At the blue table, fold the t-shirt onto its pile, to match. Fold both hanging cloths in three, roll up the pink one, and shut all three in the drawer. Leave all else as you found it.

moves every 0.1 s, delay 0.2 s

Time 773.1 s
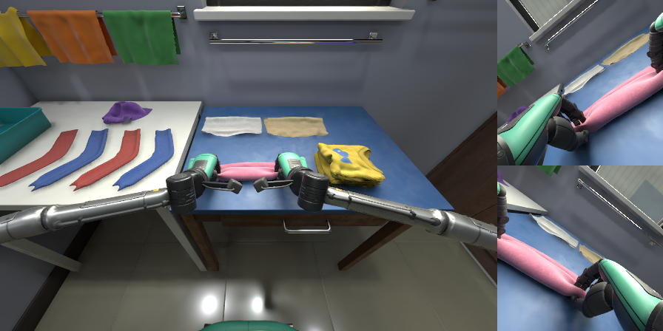C547 R526611344493593537500463593013t515532625i521559626m504560626r487555622l472557609e607566266 L475610344507592537501538407012t515467625i521441626m504440626r487445622l472444610e395562268 E500533

R501501500t500510498i499493498m500496498r500497500l500498500 Lt501484495i500512497m500506497l500500499
R501501500t502526491i498485494m501491496r500498499l500498500 Lt503470487i499519493m501510495
Rt504539482i498477490m501487494r500498499 Lt505462481i498523490m501513494
Rt505541479i498475489m501486494 Lr500502500
Ri498475488
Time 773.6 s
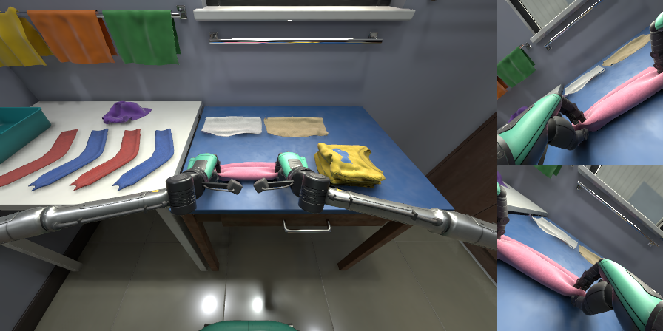C547 R526610344493592538499462592008t515534625i521556627m504557626r487549622l472550609e607565266 L476610343507592538500538407006t515463624i521442626m504442626r487448622l473448609e395562268 E500533

Ri498475488 Lt503464481
Rm500486493 Lm501513494l500501500
Rt504540479 Lr501502499
Li494522490
R501501500498500500500 L500501500498500500500
R501499501492500500500i498474488 L500499501492500500500
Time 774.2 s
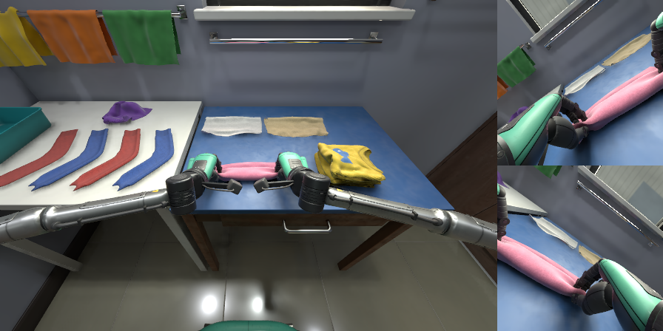C547 R526610344493592538499462592005t515536625i521555627m503556626r487547621l472549609e607565266 L475610344507592538501538407004t518462624i525443626m505442626r487449622l472448609e395562268 E500533

R501497502486500499500 L499497502486500500500r500502500
R501495503483500499500 L499495502483500500500m500514494e503485510
R501495502483500500500 L499495502483500500500
R501495502484500500500 L499496502484500500500
R501496502485500500500 L499497502485500500500t503463480
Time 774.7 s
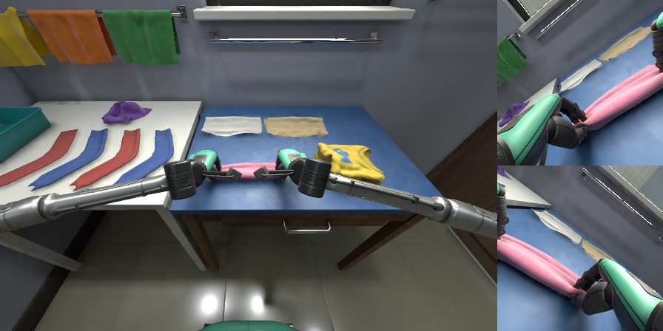C547 R527609344493597523499477597005t515535625i521555627m503555626r487547621l472549609e606563269 L475609343507597523501523403004t517462624i524443626m505443626r487450622l472449609e395559270 E500533

R500497503485500500500 L500496502485500500500i495522490l500501501
R500497503486500500500 L499496503486500500500
R501497503487500499500 L499498503486500500500l500501500
R501497503487500499500 L499498503487500500500
R501499503487500500500 L500498503487500500500
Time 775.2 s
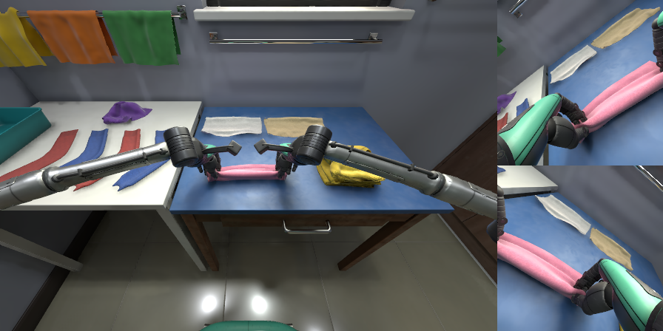C547 R527608344493600499499501600004t515535625i521554627m503555626r487546621l472549609e603559274 L475608343507600499501499400004t517462624i524444626m505444626r488451622l472449609e399555275 E500533

R500499503486500500500 L499499503487500500500
R500500502486500500500e488494512 L500499503486500500500
R500500503486500500500 L499500503485500500500e514495512
R501500503486500500500 L500500503485500500500
R500500503485500500500 L500499503486500500500
